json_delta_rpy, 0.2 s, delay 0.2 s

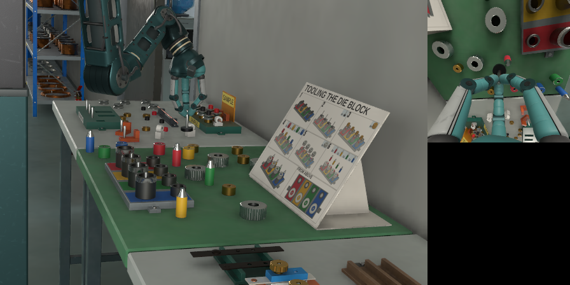R 360 168 954, 7 1 -100, -78 63 -4, 2, tips 0 -9 152, 8 5 152, -7 4 152. Base. Camera -156 -1561 1296, 32 92 -23, 95 -31 6

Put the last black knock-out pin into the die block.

{"arm": {"grip": 0.02}, "base": {"forward": -39.6, "left": 0.0, "turn_left": 0.0}}
